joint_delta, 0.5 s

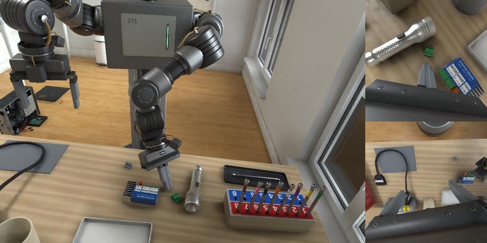R joints 130 21 -129 84 -71 39 147, 581 -251 259, 0 0 -100, 0 100 0, 110. L joints 96 -11 -125 64 -69 -9 18, 658 49 17, 45 25 -86, 49 -87 0, 0. Torso joints 645. Camera 1148 -14 589, -81 15 -56, 13 99 8

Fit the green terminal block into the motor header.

L526520509494506526458532
